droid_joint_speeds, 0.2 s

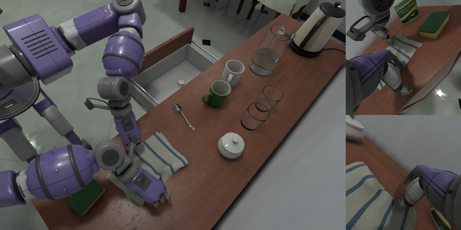R joints 127 -8 -96 65 -135 64 -106, 651 190 867, 24 5 -97, 95 20 25, 36, tips 15 12 124, 15 82 126, 6 43 74, -10 40 66. L joints -2 110 35 133 78 -55 49, 440 233 861, -14 3 -99, -96 25 15, 44, tips 15 -6 125, 15 -88 125, 6 -43 74, -10 -40 66. Torso joints 281. Camera 728 101 1545, -32 41 -85, 70 71 8

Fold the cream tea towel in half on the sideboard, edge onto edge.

[-0.01, 0.00, 0.04, 0.01, -0.02, 0.03, -0.02, 0.62, 0.000, 0.000, 0.000, 0.000, 0.000, 0.000, 0.000, 0.000, 0.000, 0.000, 0.000, 0.000, 0.00, 0.00, 0.00, 0.00, 0.00, 0.00, 0.00, 0.55, 0.000, 0.000, 0.000, 0.000, 0.000, 0.000, 0.000, 0.000, 0.000, 0.000, 0.000, 0.000, 0.001]
